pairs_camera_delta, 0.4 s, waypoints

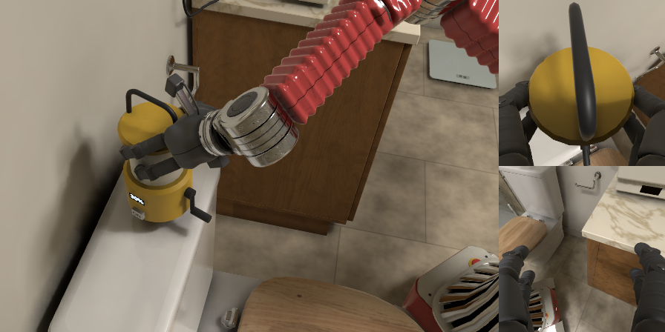R 557 -405 1257, -82 52 25, -25 -71 65, 126, tips 18 -74 147, 18 74 147, -18 74 147, -18 -74 147. L -138 -36 849, -64 4 77, 62 -56 55, 83, tips 18 51 146, 18 -48 146, -18 -45 147, -18 44 146. Camera 1609, 6 -66 -75

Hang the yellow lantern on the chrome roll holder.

R: position x=+1 y=+0 z=+0 | L: position x=+8 y=-17 z=+12 rotation rx=+0.0 ry=-1.0 rz=-0.4 grip=-15 thumb thumb_x=+0 thumb_y=-28 thumb_z=-3 index index_x=+0 index_y=+40 index_z=-7 middle middle_x=+0 middle_y=+43 middle_z=-11 ring ring_x=+0 ring_y=-40 ring_z=-10
